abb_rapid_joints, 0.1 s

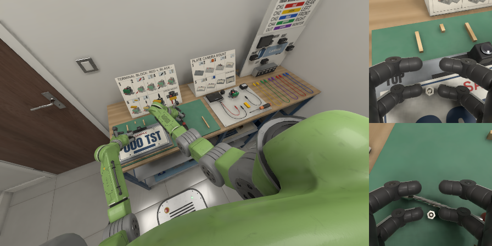R joints -15 29 18 38 -12 -103 -146, 645 -231 41, 20 -67 -72, -96 -28 0, 18, tips 19 -17 130, 18 17 131, -18 17 130, -18 -17 131. L joints 3 -14 27 91 34 -65 87, 604 163 72, 74 -20 -64, -26 -97 1, 18, tips 18 17 131, 18 -17 131, -18 -17 131, -18 17 130. Torso joints 794. Base. Camera 100 -28 769, 52 -22 -82, -39 -92 0
T_ROB_R: MoveAbsJ [-14.6,29.2,17.6,38.3,-12.3,-102.7,-146.0], vmax, fine, tool0;
T_ROB_R: g_MoveTo 18.3;
T_ROB_R: Set_thumb [18.6,-17.1,130.5];
T_ROB_R: Set_index [18.4,17.2,130.5];
T_ROB_R: Set_middle [-18.4,17.1,130.5];
T_ROB_R: Set_ring [-18.4,-17.0,130.6];
T_ROB_L: MoveAbsJ [2.7,-14.1,26.6,90.6,34.2,-65.0,87.0], vmax, fine, tool0;
T_ROB_L: g_MoveTo 17.8;
T_ROB_L: Set_thumb [18.4,16.9,130.9];
T_ROB_L: Set_index [18.4,-17.0,130.9];
T_ROB_L: Set_middle [-18.4,-17.2,130.6];
T_ROB_L: Set_ring [-18.4,16.9,130.2];
Set_torso [793.8];
Set_base [0.0,0.0,0.0];

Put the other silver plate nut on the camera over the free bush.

T_ROB_R: MoveAbsJ [-14.5,30.3,15.9,36.8,-13.3,-100.5,-145.6], vmax, fine, tool0;
T_ROB_R: Set_thumb [18.6,-17.9,130.4];
T_ROB_R: Set_index [18.4,17.1,130.6];
T_ROB_R: Set_middle [-18.4,17.0,130.5];
T_ROB_R: Set_ring [-18.4,-16.9,130.7];
T_ROB_L: Set_thumb [18.4,16.8,130.9];
T_ROB_L: Set_index [18.4,-17.0,131.0];
T_ROB_L: Set_middle [-18.4,-17.3,130.5];
T_ROB_L: Set_ring [-18.4,17.0,130.1];
